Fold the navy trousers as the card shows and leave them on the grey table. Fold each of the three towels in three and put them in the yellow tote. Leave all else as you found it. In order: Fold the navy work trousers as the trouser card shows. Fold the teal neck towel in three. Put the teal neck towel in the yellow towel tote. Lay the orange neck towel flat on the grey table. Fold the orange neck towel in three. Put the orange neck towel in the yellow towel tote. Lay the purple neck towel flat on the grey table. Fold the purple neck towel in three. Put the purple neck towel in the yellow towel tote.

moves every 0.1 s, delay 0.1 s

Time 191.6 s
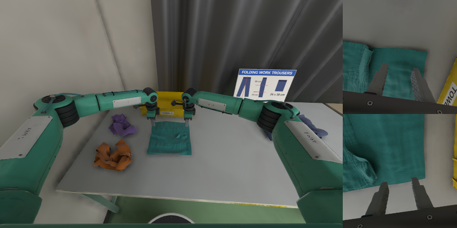C542 R530643383500600500506500600040e601573325 L474643383500600500505500600041e404566324 E500542

R495504480 L499504477
R495506481500500500495 L499506478
R497508484 L499508481e494502497
R498509486 L499508484500501500496
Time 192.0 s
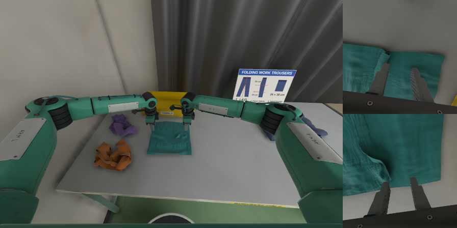C542 R528646375500600500506500600035e604575324 L474646374500600500505500600038e400567323 E500542

R498510489 L500509488
R499512491 L500512490
R499514493 L500515492
R499516494 L500517494
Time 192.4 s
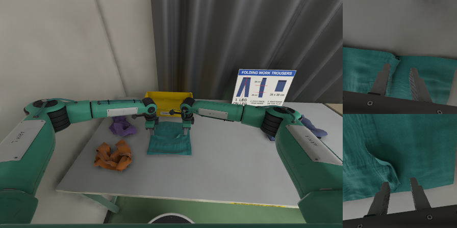C542 R527653372500600500506500600035e604578323 L473653370500600500506500600034e398569322 E500542

R500512496 L500514496
R500508498 L500509498
L500504498
hold
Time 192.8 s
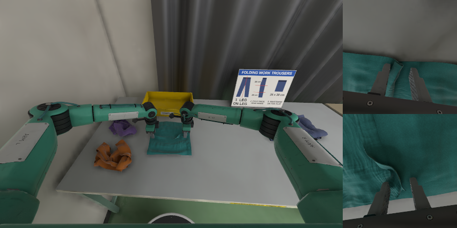C542 R527656371500600500506500600035e604580323 L473656369500600500506500600034e399572322 E500542

R500499499
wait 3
R500499499501500500490 L500499500500500500492
hold
hold
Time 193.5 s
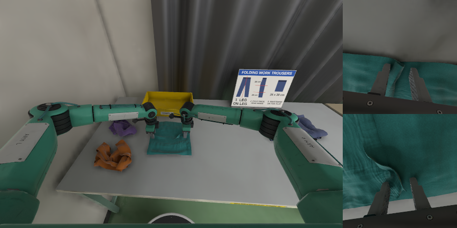C542 R527656371500600501506499600025e604580323 L473656369500600500506500600026e399572322 E500542

hold
R500499499500500500492 L500499499500500500491
hold
hold
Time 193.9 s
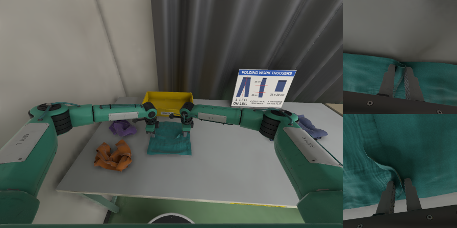C542 R527656371500600500506499600017e604580323 L473656369500600500506500600017e399572322 E500542

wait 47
R501499499500500500491 L500499499500500500492
hold
hold
R500499499500500500503
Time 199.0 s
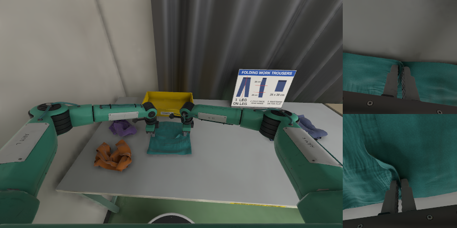C542 R527656371500600500506500600007e604580323 L473656369500600500506500600008e399572322 E500542

R500499499500500500495 L500500499500500500495
hold
hold
hold
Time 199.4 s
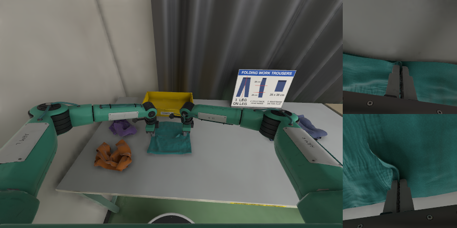C542 R527656371500600500506500600003e604580323 L473656369500600500506500600003e399572322 E500542

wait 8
R500497499 L500499499
R500494499 L500497499
R500491498 L500494498
R501489497 L500490497
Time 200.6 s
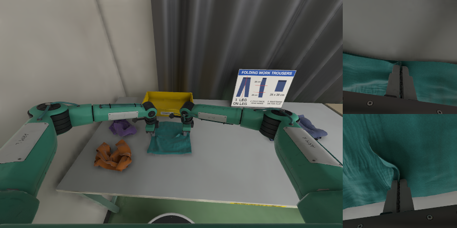C542 R527655371500600500506500600003e604579323 L473655369500600500506500600003e398571322 E500542

R501485495 L501486495e501491502
R501481493e503490501 L501483494500499501500
R501478492 L500481493
R501477491 L500480491
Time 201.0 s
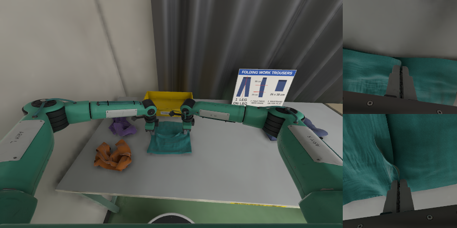C542 R527646368500600501506499600003e606574323 L473648367499600500505500600003e397566321 E500542

R501477489 L500480489
R501477487 L500480488
R500478486 L499480486
R500478484 L499479484
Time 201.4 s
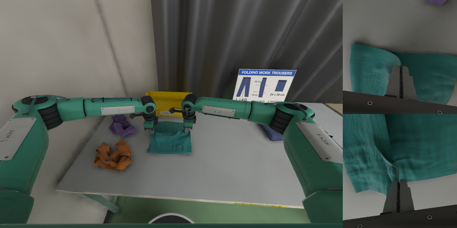C542 R528638364500600501506499600003e610570322 L473641363500600500505500600003e394562320 E500542

R500478481 L499480482
R500478480 L499480481
R501479479 L500481479
R500481478 L500483478
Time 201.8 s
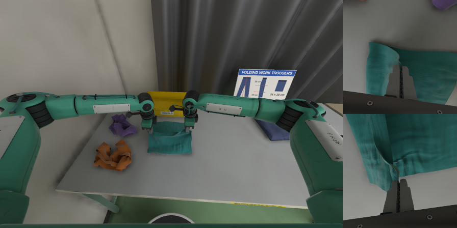C542 R528629357500600501506499600003e613566321 L473632356500600500505500600003e390558318 E500542

R500483477 L499485478e494490496
R500485476 L499487478500500500500
R500485475 L499488477
R500486474 L499488476
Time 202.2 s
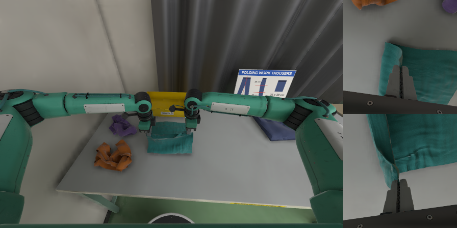C542 R527623347500600501506499600003e616563319 L473627346500600500505500600003e386555316 E500542

R500488473 L499489475
R500490473 L499492475
R499495474 L499497476
R499500476e503498499 L499501478
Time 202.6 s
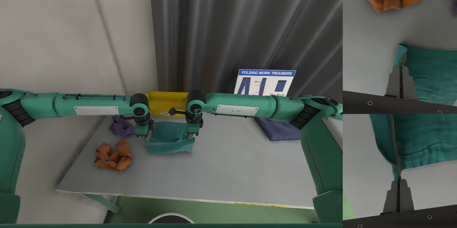C542 R527618335500600501506499600003e618562319 L472623335500600500505500600003e383554314 E500542

R499507479 L499506480e497501498
R499510481 L499510482
R500511484 L499511486
R500510488 L499510489
